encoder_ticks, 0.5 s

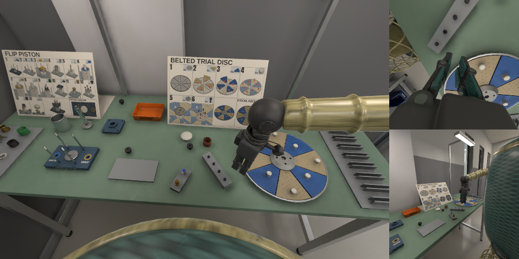R joints 107 39 74 135 -85 -73 26, 487 -37 78, 0 7 -100, 93 -37 -2, 19. Torso joints 603. Base. Head 17 47. Camera 127 22 602, 66 20 -73, 29 -96 0
3261,2493,2888,3588,1079,1215,2338,19,603,0,0,2048,2237,2580

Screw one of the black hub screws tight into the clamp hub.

3240,2402,2920,3598,1082,1226,2041,19,604,0,0,2048,2237,2579
